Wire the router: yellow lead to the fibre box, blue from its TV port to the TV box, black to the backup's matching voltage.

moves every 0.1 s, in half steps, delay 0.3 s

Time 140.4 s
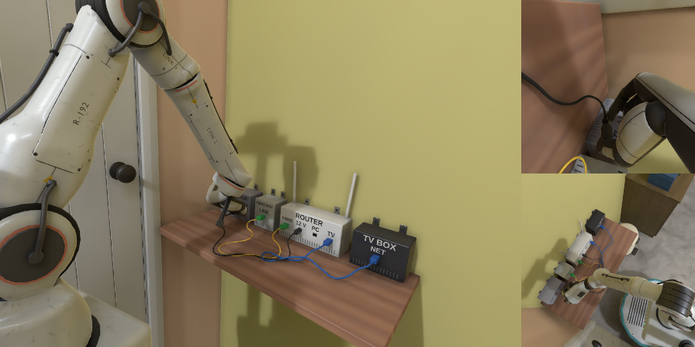C513 R486588483545563563419500558000t526551654i526580656m509565588r486562579l469560572e447468369

R508498509t501510496
R508498509
R507498507
R507498507
Rt501511495i502489495
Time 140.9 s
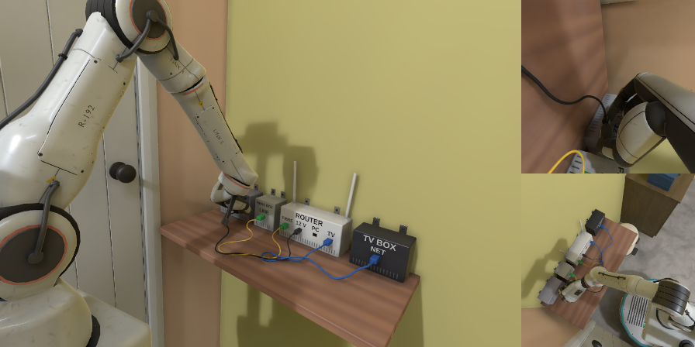C513 R490589487545563563419500558000t526551654i526580656m509565588r486562579l469560572e449469372

Rt501513494i502487494
Rt502516492i503485492
Rt502518491i503483491
Rt502521489i503480488
R503498504t503522488i503479487
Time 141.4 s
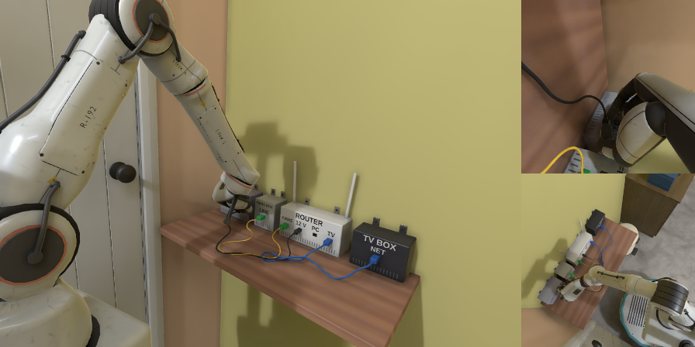C513 R491589488545563563419500558000t526551654i526580656m509565588r486562579l469560572e450470373

R505498507
R508498509
R508498509
R510498510
R510498512
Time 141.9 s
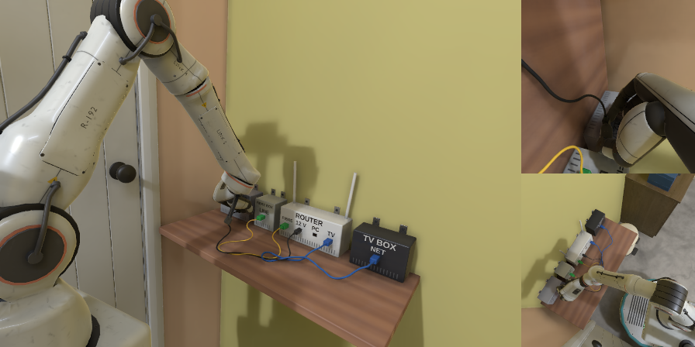C513 R491589489545563563419500558000t526551654i526580656m509565588r486562579l469560572e450470373

R510498512
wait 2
R512498510
R514498512
hold
R510498512
R507498507
R502498502
R499498496
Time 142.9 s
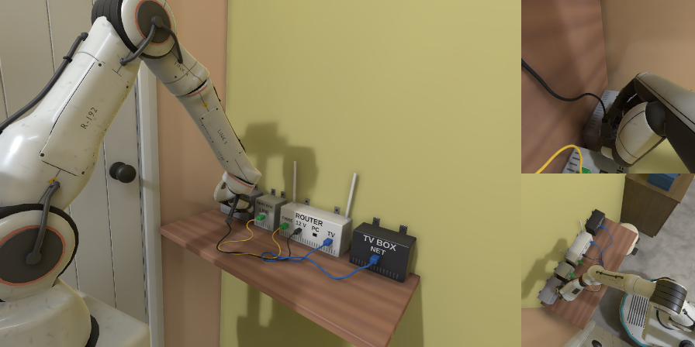C513 R492589489545563563419500558000t528551654i526580655m509565588r486562579l469560572e451471374

R497498492
hold
Rt501520489i504481489
Ri504482489r500500499
Rt500516492i503485492
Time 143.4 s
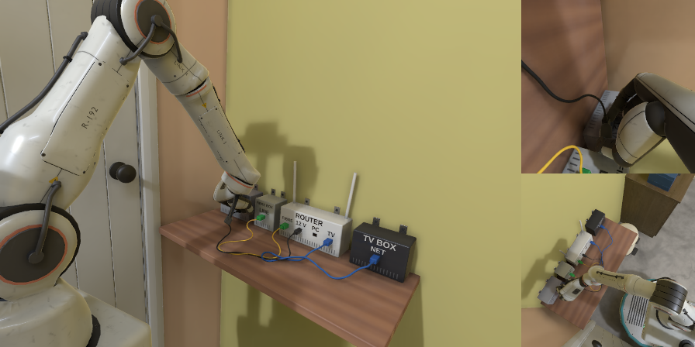C513 R491589489545563563419500558000t527551654i526580656m509565588r486562579l469560572e450470373

Rt501519490i504482490
R500498498t501522488i504480488
R502498502t502519490i504482489
R505498505i504483490
R507498507t501515493i503486493
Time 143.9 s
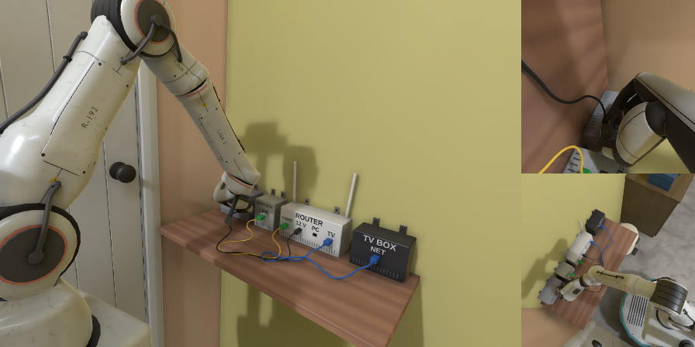C513 R491589489545563563419500558000t526551654i526580656m509565588r486562579l469560572e450470373

Rt501517491i503484491
Rt501519491i503482490
Rt502521489i504480488
Rt502523488i504479487
Rt501517492i503484491
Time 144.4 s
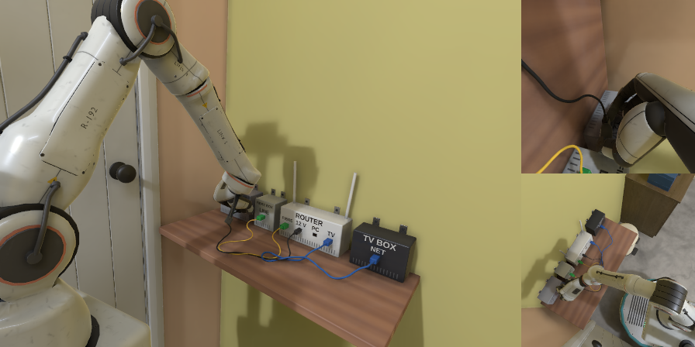C513 R492589489545563563419500558000t526551654i526580656m509565588r486562579l469560572e451471373

R502498502t500506498i500494498
R502498500t499499500i499500500
Rt500498500i500501500
R502498502t500498500i500502500
Rt500498500i500502500
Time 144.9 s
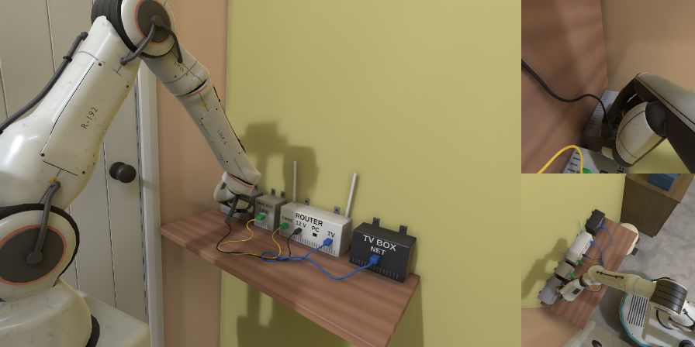C513 R492589489545563563419500558000t527551654i526580656m509565588r486562579l469560572e451471373

R500496498t499495500i499506500m500499503r500499502l500499502
R494488491i499506500m500498509l501496504
R487476484t498498500m500497510r500497508l500498506
R479466473m500498510r500498505l502497505
R469462463m499500508r500498509l501499507
